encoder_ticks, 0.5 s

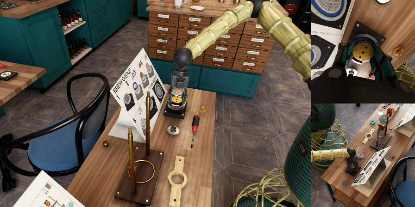R joints 130 60 39 119 100 68 132, 629 -348 84, 1 1 -100, -99 -12 -1, 54. Torso joints 499. Camera 613 496 718, 12 -77 -63, -98 -17 3
3527,2734,2497,3403,3182,2823,3547,54,499

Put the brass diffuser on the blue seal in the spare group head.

3518,2731,2493,3402,3175,2812,3549,44,499
